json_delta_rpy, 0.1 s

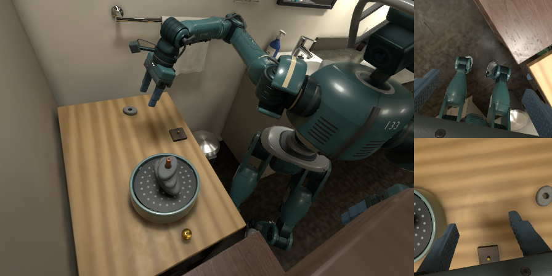R 153 -586 213, 28 -24 -93, -65 -76 -1, 67. L 357 51 284, 0 0 -100, 0 -100 0, 110. Base. Camera 622 -310 640, -68 -7 -73, -32 92 20

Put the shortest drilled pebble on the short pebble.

{"right": {"position": {"x": -9.7, "y": -15.1, "z": -13.3}, "rotation": {"roll": -0.2, "pitch": -0.3, "yaw": -3.1}}}
